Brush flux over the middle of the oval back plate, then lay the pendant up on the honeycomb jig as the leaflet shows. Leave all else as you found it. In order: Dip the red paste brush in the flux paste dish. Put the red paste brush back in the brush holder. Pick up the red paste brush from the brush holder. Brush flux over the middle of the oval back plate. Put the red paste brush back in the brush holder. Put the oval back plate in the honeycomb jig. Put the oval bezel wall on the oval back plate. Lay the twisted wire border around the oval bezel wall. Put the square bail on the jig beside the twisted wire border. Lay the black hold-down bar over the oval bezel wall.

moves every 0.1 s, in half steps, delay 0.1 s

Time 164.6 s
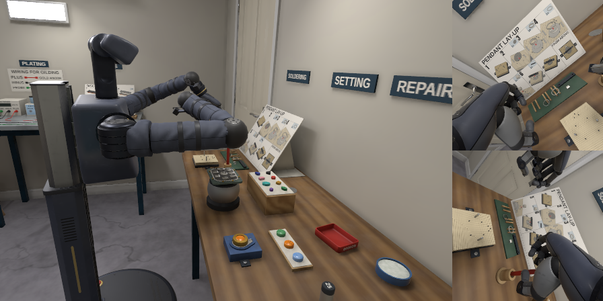C518 R487578525523597492561492579016t517525607i517569607m506544574r490540566l479539560e506549443 L484567575500600500401500484019t517477606i517430607m506457574r490460566l479461560e396544613

R463462496514512536500e500468484
R470470497509510527500e499480491
R480478498507506519500e499488494
R490490499
R497496499
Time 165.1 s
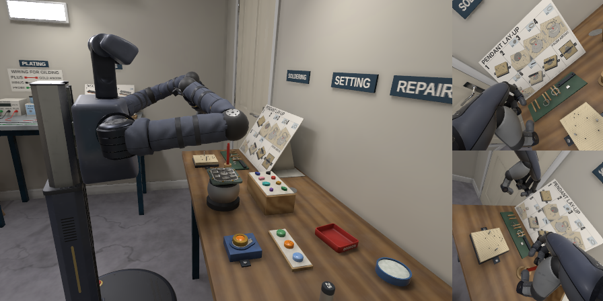C518 R479571524500600500567500574016t517525607i517569607m506544574r490540566l479539560e506544441 L484568575500600500401500484019t517477606i517430607m506457574r490460566l479461560e396545613

hold
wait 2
Rt500498502i499503504
Rt500491511i498512513
Rt500478517i498526516
Rt499470514i499528511
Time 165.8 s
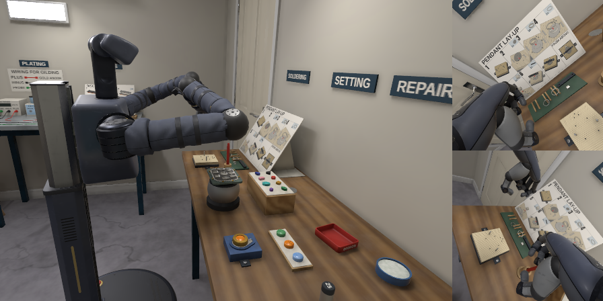C518 R479571524501600500567500574027t518519614i515578618m506544574r490540566l479539560e506544441 L484568575500600500401500484019t517477606i517430607m506457574r490460566l479461560e396545613

Rt498474505i500521503
Rt498485499i501510499
hold
hold
R517502497501504502500t499506501i500498501
